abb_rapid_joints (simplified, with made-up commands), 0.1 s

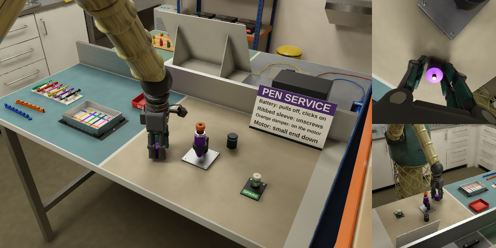R joints 134 -1 7 97 -7 -37 75, 780 -145 29, -1 1 -100, -89 -45 1, 44. Torso joints 604. Base. Camera 193 -623 632, 69 45 -56, 55 -84 1
MoveAbsJ [133.6,-1.0,7.4,97.3,-7.1,-37.2,74.7], v10, fine, tool0;
g_MoveTo 44.3;
Set_torso [603.7];
Set_base [0.0,0.0,0.0];

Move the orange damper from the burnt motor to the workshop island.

MoveAbsJ [133.9,-1.0,7.4,97.3,-7.1,-37.4,74.7], v20, fine, tool0;
